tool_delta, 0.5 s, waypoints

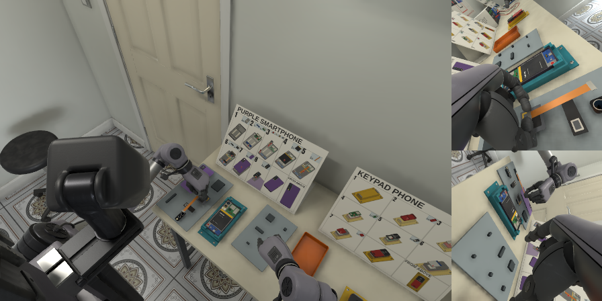R 164 879 320, 35 82 46, -72 -8 69, 72, tips 15 -13 123, 26 105 125, 5 44 74, -11 40 66, -27 38 59. L -103 975 578, 4 100 -3, -87 5 49, 1, tips 15 -34 108, 22 -57 109, 5 -45 65, -12 -42 58, -28 -39 53. Base. Camera 1021, 0 76 64, 100 -1 0

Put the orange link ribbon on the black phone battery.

R500500500500500500499t501501500i500500500m500500500r500500500l500500500 L494388506500501498499t501496498i500504498m500500500r500501501l500500500
